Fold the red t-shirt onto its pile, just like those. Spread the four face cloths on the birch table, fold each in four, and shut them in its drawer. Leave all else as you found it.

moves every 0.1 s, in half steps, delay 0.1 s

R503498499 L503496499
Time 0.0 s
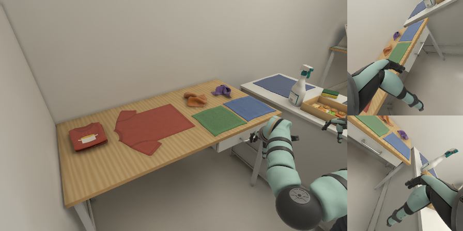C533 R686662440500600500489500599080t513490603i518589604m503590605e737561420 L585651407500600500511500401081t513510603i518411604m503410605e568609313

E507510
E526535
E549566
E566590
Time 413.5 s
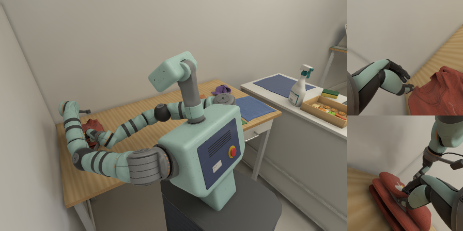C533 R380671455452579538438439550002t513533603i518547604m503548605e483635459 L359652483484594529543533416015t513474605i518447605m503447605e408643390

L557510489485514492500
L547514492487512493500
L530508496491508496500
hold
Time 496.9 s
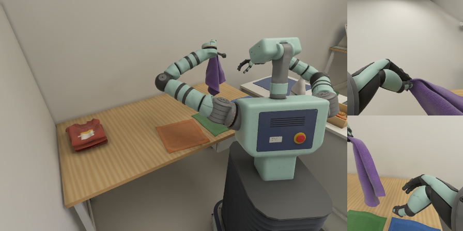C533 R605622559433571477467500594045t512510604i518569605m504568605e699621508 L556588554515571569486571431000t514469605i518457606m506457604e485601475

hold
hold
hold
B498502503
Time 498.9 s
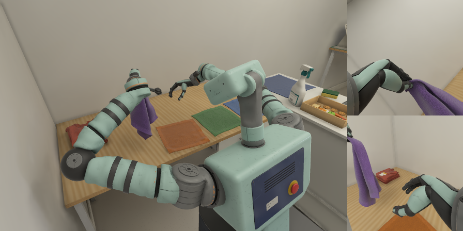C533 R496622473453571447425500566045t512510604i518569605m504568605e603621475 L455588444479571568522571433000t513469605i518457606m506457604e433601341

hold
hold
hold
hold
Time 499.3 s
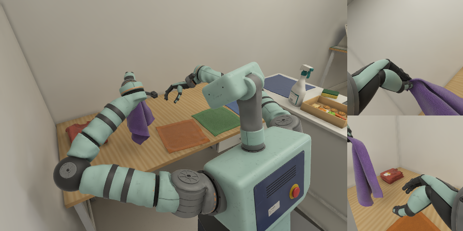C533 R492622469454571446423500564045t512510604i518569605m504568605e599621473 L453589440477571567523570433000t513469605i518457606m506457604e432601335

hold
hold
hold
hold
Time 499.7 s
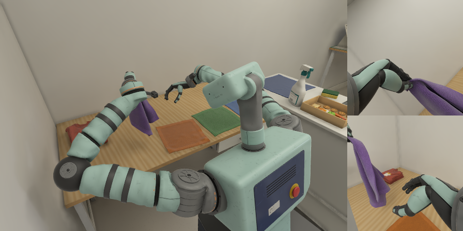C533 R492622469454571446423500564045t512510604i518569605m504568605e599621473 L453588439477571567523571433000t513469605i518457606m506457604e432601335

hold
hold
hold
hold
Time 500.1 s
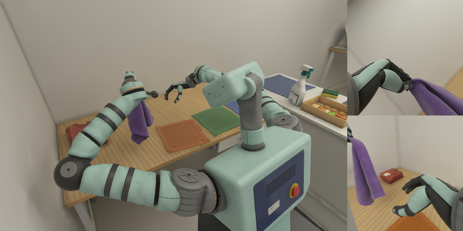C533 R492622469454571446423500564045t512510604i518569605m504568605e599621473 L453588440477571567523571433000t513469605i518457606m506457604e432601335

hold
hold
hold
hold
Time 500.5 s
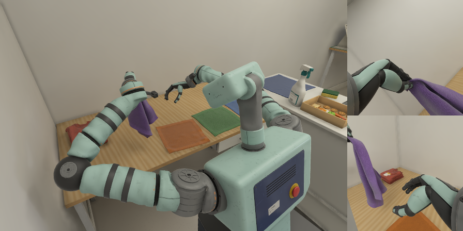C533 R492622469454571446423500564045t512510604i518569605m504568605e599621473 L453588439477571567523571433000t513469605i518457606m506457604e432601335

hold
hold
hold
hold
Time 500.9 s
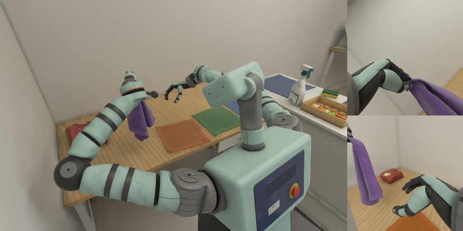C533 R492622469454571446423500564045t512510604i518569605m504568605e599621473 L453588439477571567523571433000t513469605i518457606m506457604e432601335

hold
hold
hold
hold
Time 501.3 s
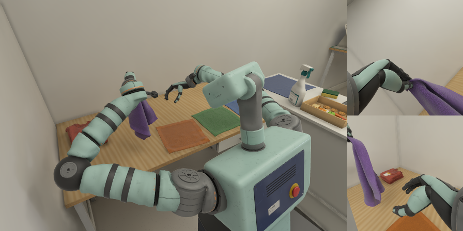C533 R492622469454571446423500564045t512510604i518569605m504568605e599621473 L453588439477571567523571433000t513469605i518457606m506457604e432601335

hold
hold
hold
hold
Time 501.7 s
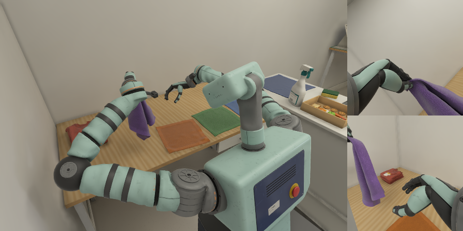C533 R492622469454571446423500564045t512510604i518569605m504568605e599621473 L453588439477571567523571433000t513469605i518457606m506457604e432601335

hold
hold
hold
hold
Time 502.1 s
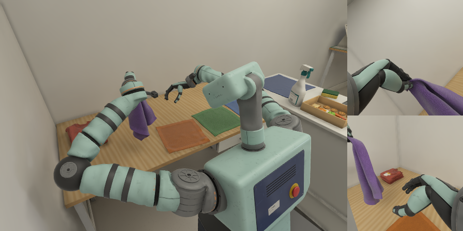C533 R492622469454571446423500564045t512510604i518569605m504568605e599621473 L453588439477571567523571433000t513469605i518457606m506457604e432601335

hold
hold
hold
hold
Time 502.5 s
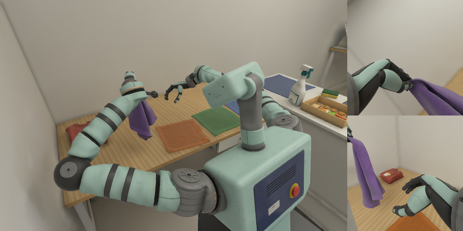C533 R492622469454571446423500564045t512510604i518569605m504568605e599621473 L453588439477571567523571433000t513469605i518457606m506457604e432601335

hold
hold
hold
hold
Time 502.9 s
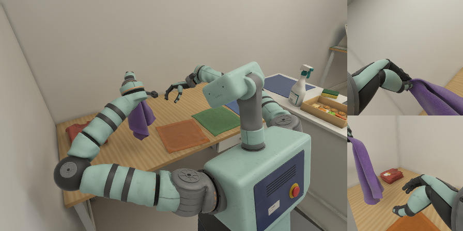C533 R492622469454571446423500564045t512510604i518569605m504568605e599621473 L453588439477571567523571433000t513469605i518457606m506457604e432601335

hold
hold
hold
hold
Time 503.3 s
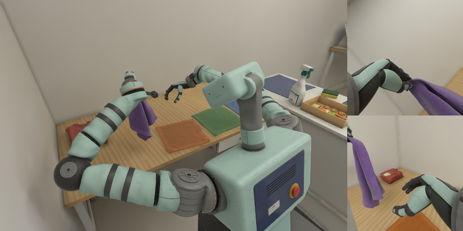C533 R492622469454571446423500564045t512510604i518569605m504568605e599621473 L453588439477571567523571433000t513469605i518457606m506457604e432601335

hold
R493500493497502503500
R484502488496502504500
R478506482494502505500
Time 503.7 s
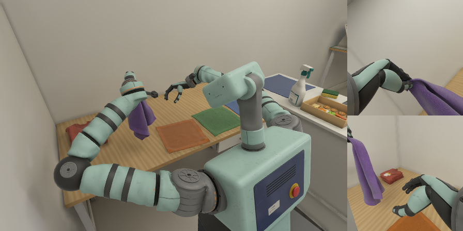C533 R492622469453570446424500565045t512510604i518569605m504568605e598622473 L453588439477571567523571433000t513469605i518457606m506457604e432601335

R474508480494504505500
R471510477494504505500
R472512474493502507500
R472514474494502505500
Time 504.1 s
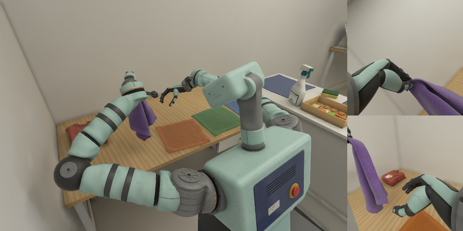C533 R485624464450566444425500566045t512510604i518569605m504568605e594624472 L453588439477571567523571433000t513469605i518457606m506457604e432601335

R472514474496502504500
R473516473
R473518473
R476518473
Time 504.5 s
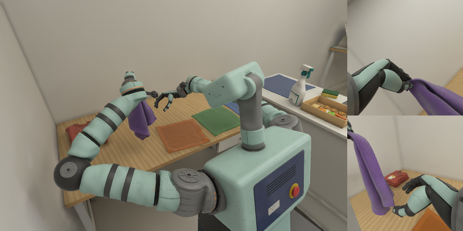C533 R479628459447562442426500567045t512510604i518569605m504568605e589627471 L453588439477571567523571433000t513469605i518457606m506457604e432601335

R480520475
R481522476
R484520476
R488518481499502501500
